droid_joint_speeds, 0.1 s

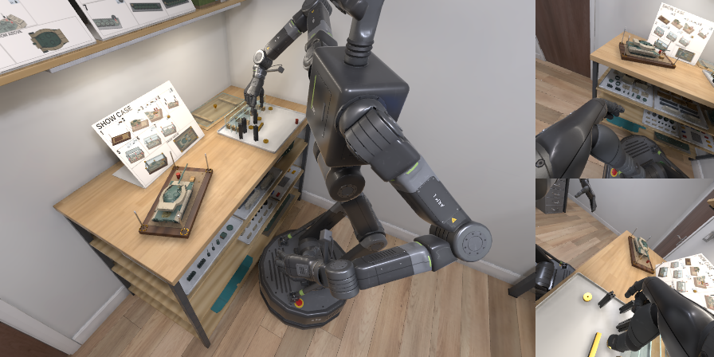R joints 33 112 -78 106 -23 44 76, 211 -473 146, -2 8 -100, 57 82 5, 50, tips 15 3 124, 15 91 125, 6 44 74, -10 40 66, -22 39 60. L joints -50 26 27 123 86 -63 -6, 153 258 55, -21 -72 -66, -97 9 21, 96, tips 15 12 123, 21 -106 124, 4 -106 125, -13 -107 122, -28 -104 102. Torso joints 395. Base. Camera 304 679 804, -9 -71 -70, -99 12 1

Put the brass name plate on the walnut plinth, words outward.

[-0.07, -0.40, -0.19, -0.66, -0.06, 0.31, -0.48, 0.48, 0.000, 0.000, 0.000, 0.000, 0.000, 0.000, 0.000, 0.000, 0.000, 0.000, 0.000, 0.000, 0.000, 0.000, 0.000, 0.00, 0.00, 0.00, 0.00, 0.00, 0.00, 0.00, 0.00, 0.000, 0.000, 0.000, 0.000, 0.000, 0.000, 0.000, 0.000, 0.000, 0.000, 0.000, 0.000, 0.000, 0.000, 0.000, 0.000, 0.000, 0.000, 0.00]
